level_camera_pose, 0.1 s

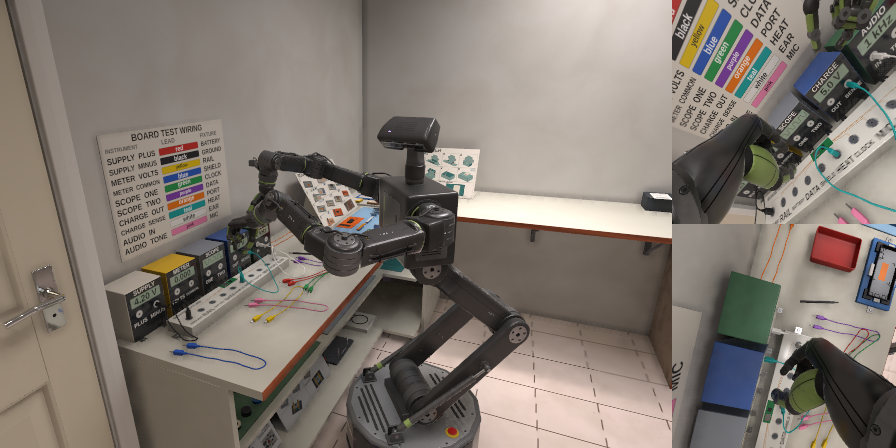R -312 463 1442, -59 70 -41, 46 70 54, 12, tips 15 28 124, 15 66 125, 6 43 74, -10 41 66, -21 39 59. L -315 493 1239, -31 95 -6, 82 24 -52, 10, tips 15 -29 124, 16 -65 125, 6 -44 75, -10 -41 66, -21 -39 59. Base. Camera 665, -1 32 95, 100 2 0
R422616610441570459546570554012t500500500i500500500m500500500r500500500l500500500 L421623560469595494582524448010t500500500i500500500m500500500r500500500l500500500 B500500500

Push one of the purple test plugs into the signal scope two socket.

R422615609440569459546572553012r500500499l499500500 L422625559473596494591523465010r500500499
